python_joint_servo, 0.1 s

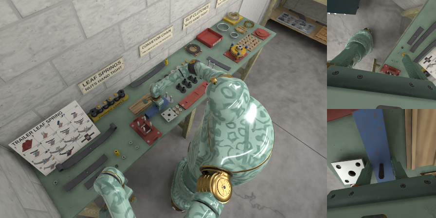R joints 56 51 -83 87 90 -80 3, 435 -323 54, -1 0 -100, 86 -51 -1, 45. L joints 122 69 -101 115 -117 125 -102, 382 335 428, 0 0 -100, 97 -26 0, 110. Torso joints 434. Base. Camera 189 413 1268, 13 -51 -85, -97 -26 0
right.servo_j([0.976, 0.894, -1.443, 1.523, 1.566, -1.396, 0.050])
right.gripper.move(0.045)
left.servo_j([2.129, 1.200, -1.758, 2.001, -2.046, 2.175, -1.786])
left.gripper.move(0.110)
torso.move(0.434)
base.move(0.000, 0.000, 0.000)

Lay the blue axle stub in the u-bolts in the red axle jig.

right.servo_j([1.066, 0.971, -1.427, 1.670, 1.662, -1.526, 0.256])
right.gripper.move(0.035)
left.servo_j([2.129, 1.204, -1.758, 2.004, -2.046, 2.174, -1.787])
